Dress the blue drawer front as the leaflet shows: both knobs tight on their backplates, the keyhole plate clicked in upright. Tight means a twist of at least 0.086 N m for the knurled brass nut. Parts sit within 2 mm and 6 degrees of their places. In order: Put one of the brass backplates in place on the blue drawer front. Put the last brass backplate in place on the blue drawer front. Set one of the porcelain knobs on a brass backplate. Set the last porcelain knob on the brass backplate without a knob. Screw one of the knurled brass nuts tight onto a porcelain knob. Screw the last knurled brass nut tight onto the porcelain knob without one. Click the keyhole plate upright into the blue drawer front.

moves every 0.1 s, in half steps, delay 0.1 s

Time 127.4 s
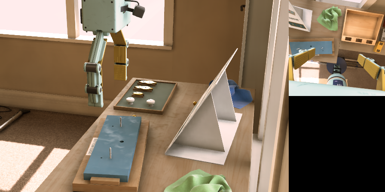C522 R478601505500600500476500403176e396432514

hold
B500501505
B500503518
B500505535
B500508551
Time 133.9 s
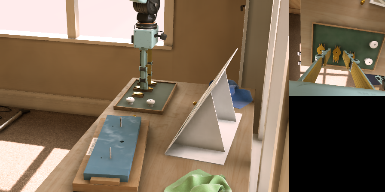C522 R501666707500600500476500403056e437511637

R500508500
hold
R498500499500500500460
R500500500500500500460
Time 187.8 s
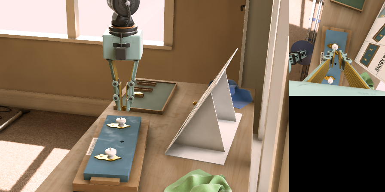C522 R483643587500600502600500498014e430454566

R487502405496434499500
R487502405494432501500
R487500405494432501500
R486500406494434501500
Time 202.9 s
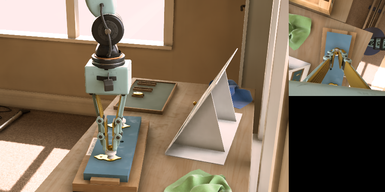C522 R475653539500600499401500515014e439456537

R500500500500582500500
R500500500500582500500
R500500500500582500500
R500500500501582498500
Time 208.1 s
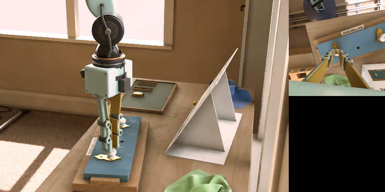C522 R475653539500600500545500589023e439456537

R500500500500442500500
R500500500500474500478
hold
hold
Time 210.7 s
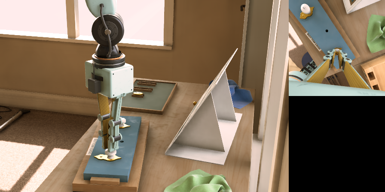C522 R475653539500600500561500421014e439456537

R502500501500582500500
R502500501501580498500
R502500501501578498500
R502500501500580500500
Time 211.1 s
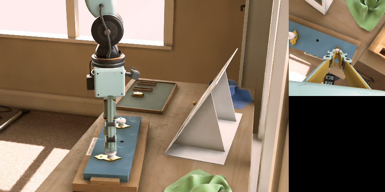C522 R475653539500600500505500400014e439456537

R502500501500580500500
R502500501500578500500
R500500500501578498500
R502500501500580500500
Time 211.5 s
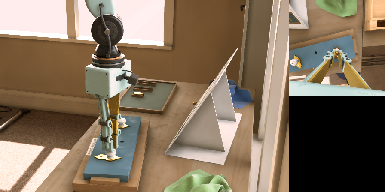C522 R475653539500600500449500414014e439456537

R500500500500580500500
R500500500501578498500
R500500500501578498500
R500500500500580500500
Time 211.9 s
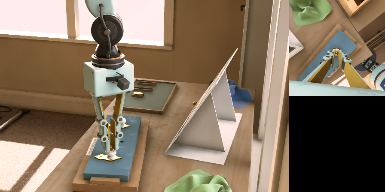C522 R475653539501600500409501458014e439456537

R500500500500580500500
R500500500503580500500
R500500500501580498500
R501500498497578500500
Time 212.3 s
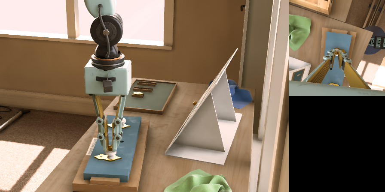C522 R475653539500600501401500517014e439456537

R500500500497578500500
R502500501503580500500
R502500501504582498500
R500500500500584500500
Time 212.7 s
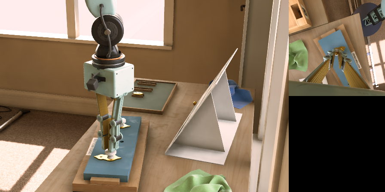C522 R475653539500600501428500569014e439456537

R500500500497584500500
R500500500500566500500
R500500500503534500500
R500500500500510500500
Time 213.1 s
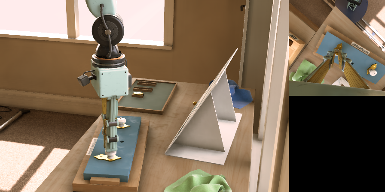C522 R475653539500600500473500596014e439456537

hold
hold
hold
R500500500500500500514
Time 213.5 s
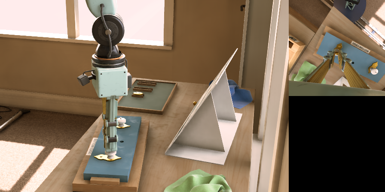C522 R475653539500600500474500597014e439456537

R500500500500500500508
hold
hold
hold
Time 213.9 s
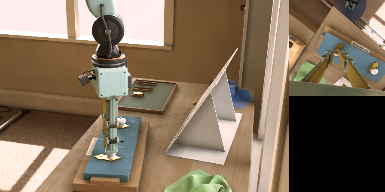C522 R475653539500600500474500597023e439456537

hold
R500500500500484500500
R500500500500450500500
R500500500500426500500
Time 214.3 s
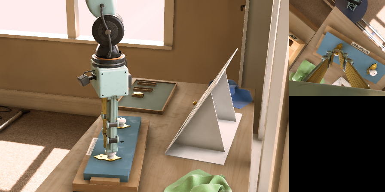C522 R475653539500600500470500595022e439456537

R500500500500416500500
R500500500500416500500
R500500500500418500500
R500500500500420500500
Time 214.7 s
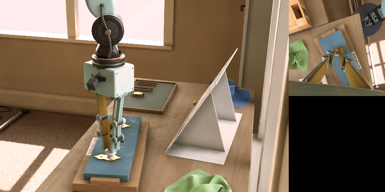C522 R475653539500600500418500557022e439456537

R500500500500420500500
R500500500500420500500
R500500500500422500500
R500500500500420500500
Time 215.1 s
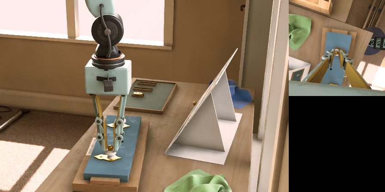C522 R475653539500600500400500501022e439456537

R500500500500420500500
R500500500500420500500
R500500500500420500500
R500500500500420500500
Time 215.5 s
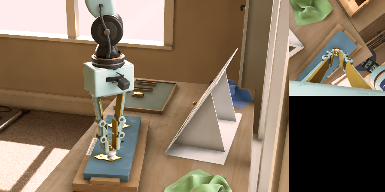C522 R475653539500600500417500444022e439456537

R500500500500422500500
R500500500500422500500
R500500500500420500500
R500500500500420500500
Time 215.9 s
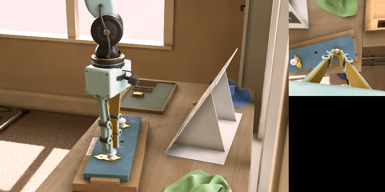C522 R475653539500600500463500407022e439456537

R500500500500420500500
R500500500500420500500
R500500500500420500500
R500500500500420500500
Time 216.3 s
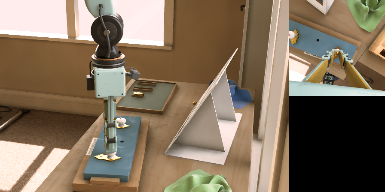C522 R475653539500600501515501401022e439456537

R500500500500420500500
R500500500500418500500
R500500500500416500500
R500500500498416499500
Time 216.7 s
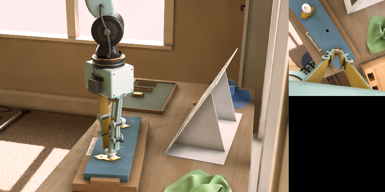C522 R475653539500600501574501433022e439456537

R500500500498416499500
R500500500500416500500
R501500498500416500500
R500500500500418500500
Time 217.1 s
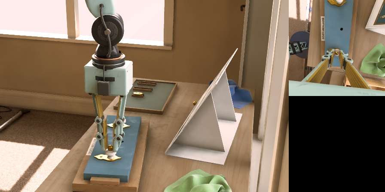C522 R475653539500600500599500490022e439456537

R500500500500418500500
R500500500500416500500
R500500500500416500500
R500500500500418500500
